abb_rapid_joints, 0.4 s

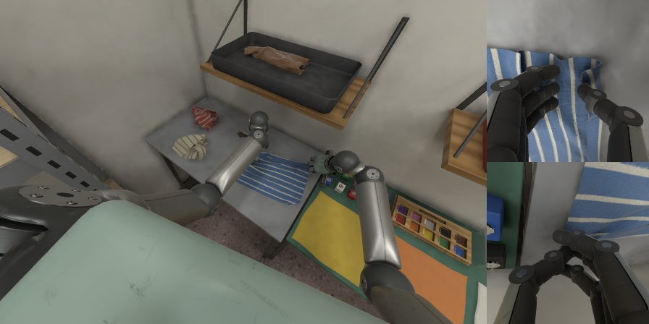R joints 25 8 -14 80 -50 -63 -35, 666 -96 40, 45 24 -86, -22 96 16, 0, tips 0 -3 143, 23 -7 142, 0 9 149, -23 -9 142. L joints 29 -2 -15 72 33 -98 153, 630 173 29, 7 1 -100, 98 -16 7, 21, tips 0 21 145, 23 -18 146, 0 -17 146, -23 -18 146. Torso joints 738. Base. Head 23 54. Camera 122 28 714, 53 23 -82, 39 -92 0
T_ROB_R: MoveAbsJ [25.4,7.9,-14.2,79.6,-50.1,-62.6,-34.8], vmax, fine, tool0;
T_ROB_R: g_MoveTo 0.0;
T_ROB_R: Set_thumb [0.0,-2.6,142.8];
T_ROB_R: Set_index [23.0,-7.4,141.6];
T_ROB_R: Set_middle [0.0,9.2,149.2];
T_ROB_R: Set_ring [-23.0,-8.9,142.1];
T_ROB_L: MoveAbsJ [29.2,-1.6,-15.1,72.3,32.7,-98.3,152.6], vmax, fine, tool0;
T_ROB_L: g_MoveTo 20.5;
T_ROB_L: Set_thumb [0.0,20.7,144.6];
T_ROB_L: Set_index [23.0,-18.2,146.1];
T_ROB_L: Set_middle [0.0,-17.5,146.3];
T_ROB_L: Set_ring [-23.0,-18.2,146.2];
Set_torso [737.7];
Set_base [0.0,0.0,0.0];
Set_head [22.8,54.4];

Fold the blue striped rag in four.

T_ROB_R: g_MoveTo 0.2;
T_ROB_R: Set_thumb [0.0,12.5,133.8];
T_ROB_R: Set_index [23.0,-7.2,141.2];
T_ROB_R: Set_middle [0.0,-9.1,140.5];
T_ROB_R: Set_ring [-23.0,-9.4,141.0];
T_ROB_L: MoveAbsJ [29.1,-1.9,-14.6,71.2,33.0,-97.6,152.8], vmax, fine, tool0;
T_ROB_L: g_MoveTo 22.4;
T_ROB_L: Set_thumb [0.0,20.4,144.4];
T_ROB_L: Set_index [23.0,-19.5,146.4];
T_ROB_L: Set_middle [0.0,-19.2,146.5];
T_ROB_L: Set_ring [-23.0,-19.6,146.5];
Set_base [-0.1,0.1,0.0];
Set_head [22.6,54.3];
